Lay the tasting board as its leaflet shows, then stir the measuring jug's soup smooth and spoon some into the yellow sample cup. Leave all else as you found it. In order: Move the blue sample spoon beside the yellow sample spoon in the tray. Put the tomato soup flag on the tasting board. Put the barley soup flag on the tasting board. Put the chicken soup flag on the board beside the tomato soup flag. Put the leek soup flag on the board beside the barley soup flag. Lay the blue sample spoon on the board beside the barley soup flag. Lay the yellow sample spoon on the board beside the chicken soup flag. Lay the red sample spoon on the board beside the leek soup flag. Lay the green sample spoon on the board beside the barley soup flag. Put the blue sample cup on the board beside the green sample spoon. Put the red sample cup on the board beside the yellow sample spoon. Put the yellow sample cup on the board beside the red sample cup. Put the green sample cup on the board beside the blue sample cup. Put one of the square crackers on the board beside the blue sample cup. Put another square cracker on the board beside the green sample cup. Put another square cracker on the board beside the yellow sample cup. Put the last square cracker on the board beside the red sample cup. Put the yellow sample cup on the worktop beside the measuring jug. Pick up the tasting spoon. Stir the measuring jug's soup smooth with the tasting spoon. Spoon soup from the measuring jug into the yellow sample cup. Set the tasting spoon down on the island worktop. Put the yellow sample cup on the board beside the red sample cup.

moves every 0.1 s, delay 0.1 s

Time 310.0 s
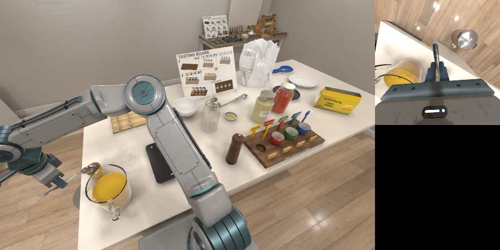C544 R391633314503600509412498548009e471558336 E476544

R505491497513504493500
R512477494507506496500e500489487
R519469490502508498500e512483492
R529470484500509500500e522477493
R536476479499510500500e527474493
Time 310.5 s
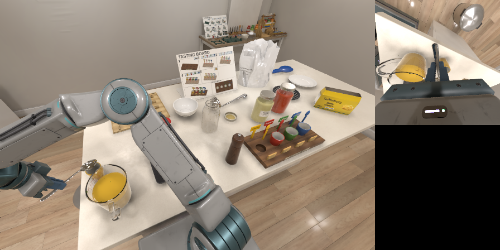C544 R396626311516595528417497555009e467552326 E476544

R538488478499510500500e526477494
R535499480499509500500e522482495
R527505485499506500500e515489497
R518506490
R509505495500501499500
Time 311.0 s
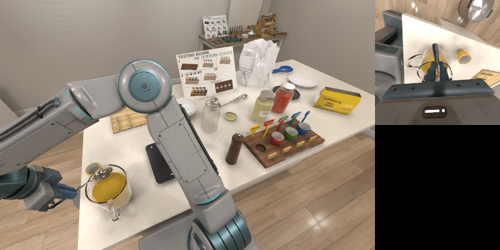C544 R414621301519595524427497568009e479542323 E476544

R503502498500501499500
hold
hold
hold
hold
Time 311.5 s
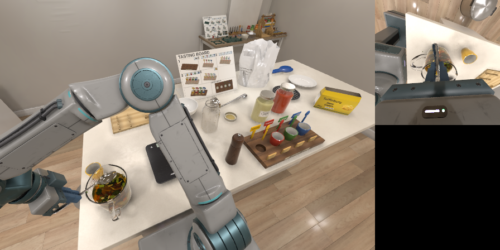C544 R416622299520595524428498569009e480541323 E476544

hold
R500499500
hold
hold
hold
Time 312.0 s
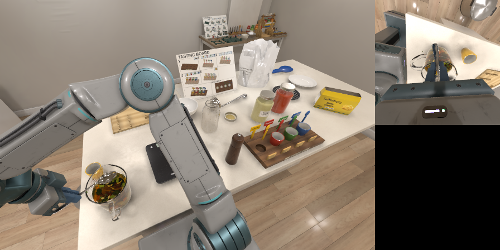C544 R416622300520595524428498569009e480541323 E476544

hold
hold
hold
R503508503496500503500
R506515506492500507500
